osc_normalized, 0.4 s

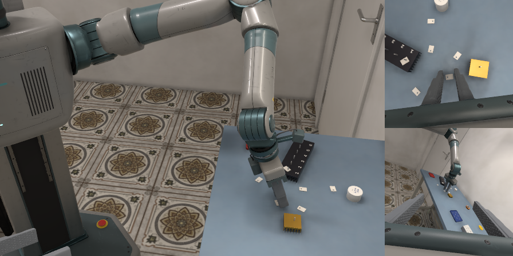R 614 -102 265, -9 97 -23, 88 18 43, 128. L 597 478 21, 16 30 -94, 89 -46 0, 28. Camera 1089 -144 792, -67 46 -58, 57 82 0

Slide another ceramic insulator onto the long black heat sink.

[0.000, 0.000, 0.000, 0.000, 0.000, 0.000, -1.00, -0.003, 0.002, -0.027, 0.000, 0.000, 0.000, 0.56]
